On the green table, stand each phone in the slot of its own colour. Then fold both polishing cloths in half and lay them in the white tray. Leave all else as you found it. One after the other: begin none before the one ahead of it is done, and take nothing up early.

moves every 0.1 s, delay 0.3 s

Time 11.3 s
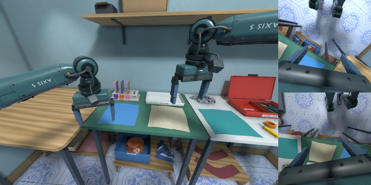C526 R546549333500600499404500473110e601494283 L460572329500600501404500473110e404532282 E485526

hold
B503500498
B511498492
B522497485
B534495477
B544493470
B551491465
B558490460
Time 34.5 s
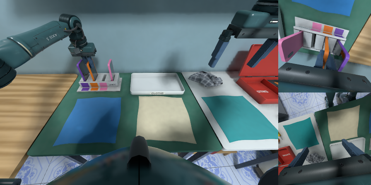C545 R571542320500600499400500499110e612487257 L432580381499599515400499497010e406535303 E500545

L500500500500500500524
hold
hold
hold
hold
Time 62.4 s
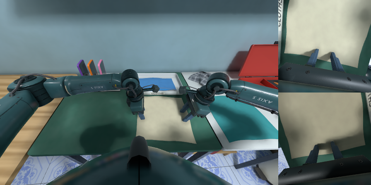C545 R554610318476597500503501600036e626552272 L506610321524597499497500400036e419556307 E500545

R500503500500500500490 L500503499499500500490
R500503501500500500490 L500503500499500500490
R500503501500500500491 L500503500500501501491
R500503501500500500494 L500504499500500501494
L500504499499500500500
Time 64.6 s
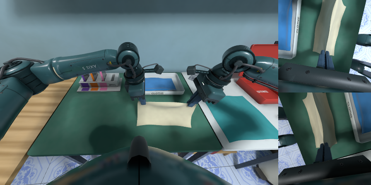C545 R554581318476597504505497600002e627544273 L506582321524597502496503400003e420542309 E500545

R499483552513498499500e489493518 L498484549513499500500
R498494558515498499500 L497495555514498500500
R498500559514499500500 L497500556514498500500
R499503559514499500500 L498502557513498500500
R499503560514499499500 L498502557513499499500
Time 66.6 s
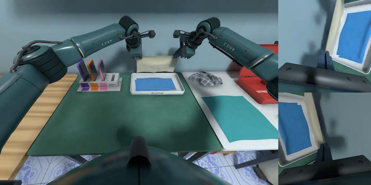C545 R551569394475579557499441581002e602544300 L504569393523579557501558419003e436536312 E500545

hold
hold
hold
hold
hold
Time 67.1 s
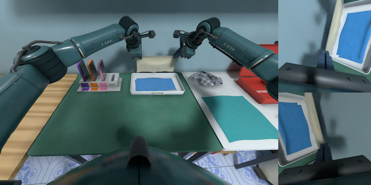C545 R551569394475579557499441581002e602544300 L504570393523579557501558419003e436536312 E500545

hold
hold
hold
hold
hold
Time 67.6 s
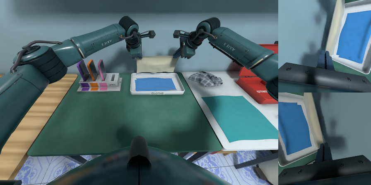C545 R551569394475579557499441581002e602544300 L504570393523579557501558419003e436536312 E500545

R501513502 L499513502
R501526501 L499526501
R500532492 L499532493501499500500
R501529480 L499529481
R501525471501500500500 L499526472501500501500
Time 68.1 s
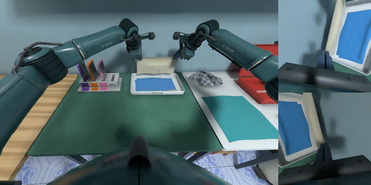C545 R551575394475579556499441581002e602546299 L504575394523579557501558419003e436539312 E500545

R501524468501500500500 L499524468501500501500
R501525468501500500500e521507479 L499525468501500501500
R500525470501500500500 L499526470
R500526472501500500500 L499527473501499500500
R501528474 L499527475501499500500
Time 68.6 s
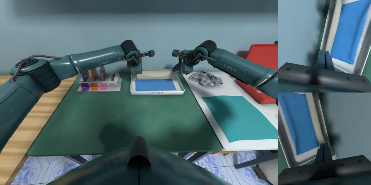C545 R551588380475578558499440580002e613552290 L504588380523578559501560420003e426546310 E500545

R501525478501500500500 L500526478501500501500
R501521482 L499521483
R500512489 L499513490
R500505496
hold
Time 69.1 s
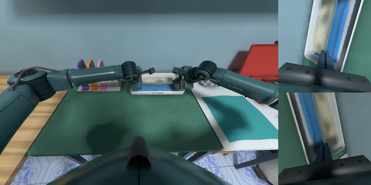C545 R552601368474577559499439579002e619556282 L504601367523577560501562421003e421553308 E500545

hold
R501500500500501499516 L500500500500500500516
hold
L500499500
hold
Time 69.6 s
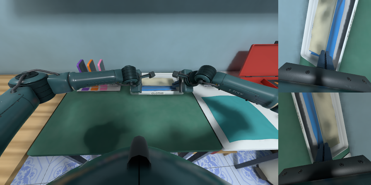C545 R552602367475577559499439579008e619557281 L504603367523577560501561421003e421553308 E500545

R499498498 L500498498
R500490490 L500490490
R501480481500500500509 L500480482500500500508
R503472474498500501500 L497472474498500500500
R507468470495500501526 L494468470495500500519
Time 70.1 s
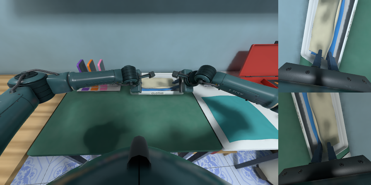C545 R552601365476577559499439579018e620556280 L504601365523577560501561421019e420553307 E500545

R513463466492500500500 L488463466491500500500
R517459463489499500527 L484459462489500500528
R518459462488499500500 L482458461488500500500
R516462464489500500516 L484461464488500500517
R512471472491500500500e504490492 L488470472491500500500e489480495
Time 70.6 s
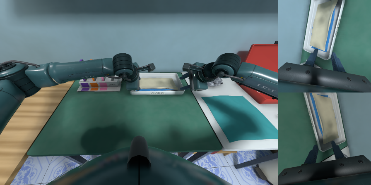C545 R557583349475582551500447585054e627547272 L499583348524582552501553415053e413543306 E500545

R508481482494499500500e504490492 L492481481494500500500
R505491492496499500500 L496491491
hold
R500501500
hold
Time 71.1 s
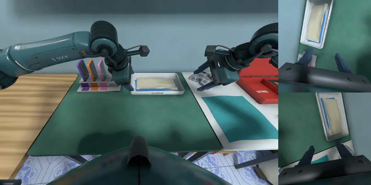C545 R563570336475589539499459591070e630542266 L493570336524588540501541409070e407535303 E500545

hold
hold
hold
hold
hold
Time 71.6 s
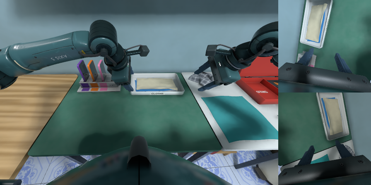C545 R563570336475589539499460592070e630542266 L493570336523589540501541409070e407535303 E500545

hold
hold
hold
hold
hold
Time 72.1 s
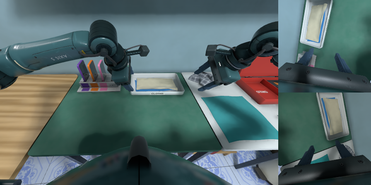C545 R563570336475589539499460592070e630542266 L493570336523589540501541409070e407535303 E500545

done
